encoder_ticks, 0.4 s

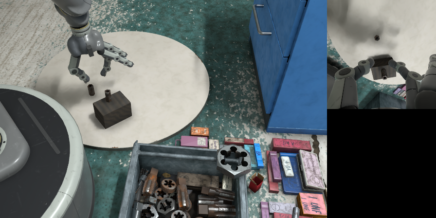R joints -36 24 -9 121 -9 37 29, 481 201 157, 7 -3 -100, 97 -22 8, 39, tips 0 -33 176, 30 124 157, 0 30 178, -30 124 157. Torso joints 7. Camera 102 -667 929, 43 55 -72, 78 -62 0
1642,2320,1941,3425,1949,2474,2384,39,0,-33,176,30,124,157,0,30,178,-30,124,157,7

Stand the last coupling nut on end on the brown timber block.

1626,2387,1994,3392,1946,2414,2336,40,0,-33,176,30,125,158,0,30,178,-30,125,158,7
